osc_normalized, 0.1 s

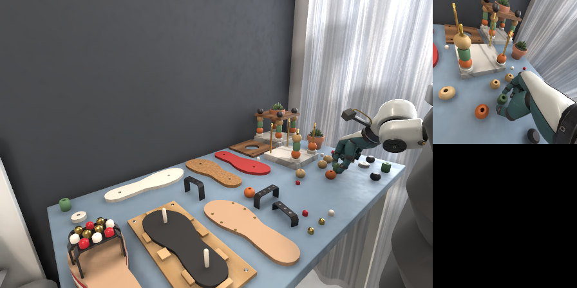R 351 -439 22, 23 20 -95, 64 -77 0, 16, tips 16 24 125, 15 67 125, 6 44 74, -10 40 66, -22 39 60. Base. Camera 133 293 346, 69 -64 -33, -69 -72 -4

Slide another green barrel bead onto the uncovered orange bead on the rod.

[0.000, 0.000, 0.000, 0.000, 0.000, 0.000, 0.79, -0.006, 0.013, 0.000, 0.000, -0.009, 0.000, 0.000, 0.000, 0.000, 0.000, 0.000, 0.000, 0.000, 0.000, 0.000, 0.000, 0.000, 0.000]
